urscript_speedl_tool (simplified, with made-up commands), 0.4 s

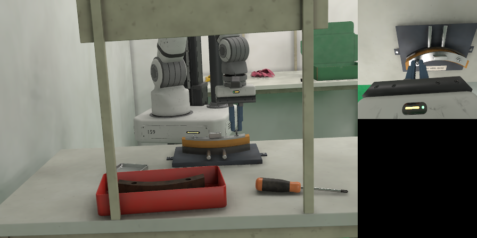R 149 318 1362, -1 100 1, -100 -1 0, 9. Camera 1255, -1 21 98, 100 6 0

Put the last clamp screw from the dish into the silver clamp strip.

speedl(in_tool([-0.001, 0.000, 0.019, 0.00, 0.00, 0.00]), a=5)
rq_move(255)
